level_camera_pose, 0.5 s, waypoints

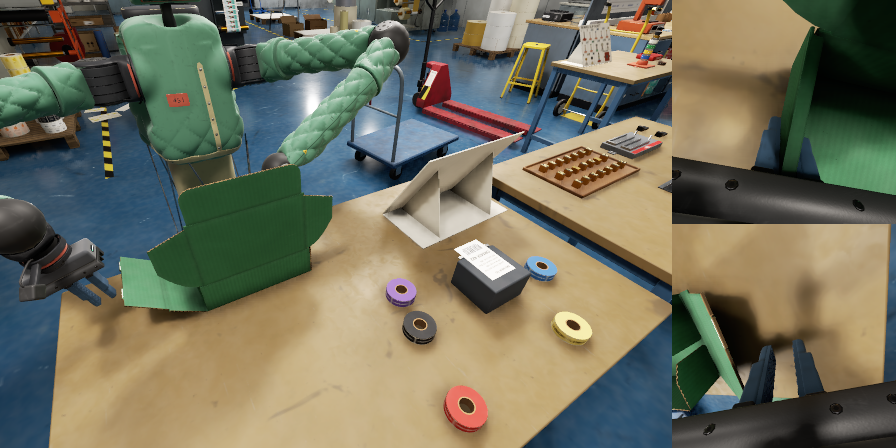R -466 536 437, 22 97 13, -83 26 -49, 20. L -91 590 640, 19 92 -34, -87 0 -49, 9. Base. Camera 611, 1 62 79, 100 -1 0
R384634359522597513417526451020 L477648410519592466413500451009 B500500500

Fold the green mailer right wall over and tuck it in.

R384636359523596514417527452021 L478648410521591465413500450007
